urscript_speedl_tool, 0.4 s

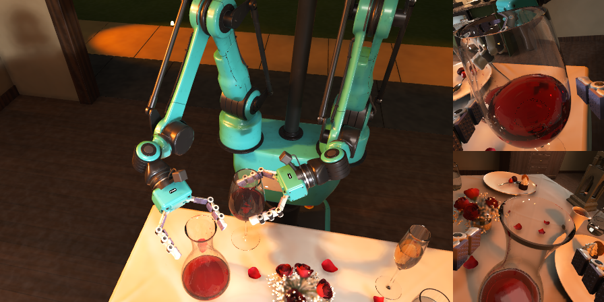R -67 720 483, 56 38 -73, -79 -2 -61, 116. L 32 741 619, -92 32 -21, -23 0 97, 116. Camera 1654, -1 67 74, 100 2 0

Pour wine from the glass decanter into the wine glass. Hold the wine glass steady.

speedl(in_tool([0.022, 0.001, -0.176, 0.01, -0.06, 0.01]), a=5) # right
rq_move(0) # right
speedl(in_tool([0.024, -0.001, -0.173, 0.00, -0.09, 0.00]), a=5) # left
rq_move(0) # left
